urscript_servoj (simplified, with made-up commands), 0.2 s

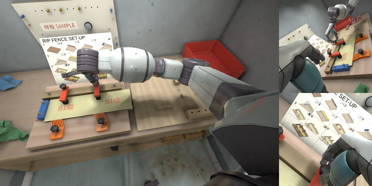R joints 70 31 -67 113 27 -94 74, 673 -21 131, 0 2 -100, 99 -13 0, 21, tips 20 38 152, 34 78 154, 9 81 154. L joints 84 77 -74 79 144 -74 -87, 636 511 241, 9 -33 -94, -22 91 -35, 119, tips 21 14 152, 30 -130 154, 6 -130 154. Torso joints 528. Base. Head -27 54. Camera 144 -34 654, 53 -27 -81, -46 -89 0
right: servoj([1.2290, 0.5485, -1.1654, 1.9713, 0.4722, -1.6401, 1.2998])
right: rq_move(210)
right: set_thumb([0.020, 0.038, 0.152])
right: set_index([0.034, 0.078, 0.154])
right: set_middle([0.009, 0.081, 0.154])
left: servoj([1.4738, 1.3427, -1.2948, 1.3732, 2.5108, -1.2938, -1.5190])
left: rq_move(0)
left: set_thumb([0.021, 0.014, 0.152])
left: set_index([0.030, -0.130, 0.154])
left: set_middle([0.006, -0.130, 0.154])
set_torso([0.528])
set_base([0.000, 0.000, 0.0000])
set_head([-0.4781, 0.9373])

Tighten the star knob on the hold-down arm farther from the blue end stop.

right: servoj([1.2287, 0.5449, -1.1659, 1.9699, 0.4709, -1.6458, 1.3053])
right: rq_move(242)
right: set_thumb([0.029, 0.064, 0.143])
right: set_index([0.032, 0.066, 0.150])
right: set_middle([0.008, 0.065, 0.148])
left: servoj([1.4732, 1.3428, -1.2949, 1.3725, 2.5116, -1.2942, -1.5199])
set_base([0.000, 0.000, 0.0001])
set_head([-0.4770, 0.9374])
